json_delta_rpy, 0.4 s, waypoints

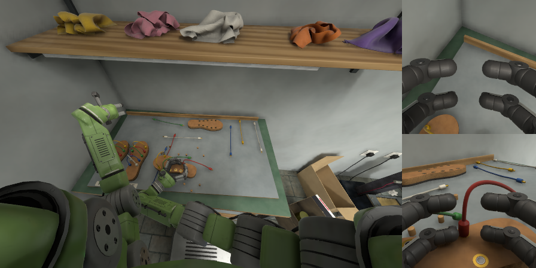R 423 120 71, 79 -61 -3, -61 -79 0, 21, tips 19 -18 131, 18 19 131, -18 19 131, -18 -19 131. L 595 488 261, 74 35 -58, 43 -90 0, 22, tips 18 19 130, 18 -19 130, -18 -19 131, -18 18 130. Base. Camera 108 8 726, 62 4 -78, 6 -100 0

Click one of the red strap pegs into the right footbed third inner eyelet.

{"right": {"position": {"x": -2.0, "y": 1.8, "z": 0.0}, "thumb": {"thumb_x": 0.0, "thumb_y": -0.7, "thumb_z": 0.5}, "index": {"index_x": 0.0, "index_y": -0.4, "index_z": -0.3}, "middle": {"middle_x": 0.0, "middle_y": 0.1, "middle_z": 0.1}, "ring": {"ring_x": 0.0, "ring_y": 1.6, "ring_z": -0.9}}, "left": {"position": {"x": 0.0, "y": 0.1, "z": -0.6}, "grip": 0.18, "thumb": {"thumb_x": 0.0, "thumb_y": -0.1, "thumb_z": 0.0}, "index": {"index_x": 0.0, "index_y": -0.3, "index_z": -0.2}, "middle": {"middle_x": 0.0, "middle_y": -0.1, "middle_z": -0.1}, "ring": {"ring_x": 0.0, "ring_y": 0.5, "ring_z": 0.0}}}
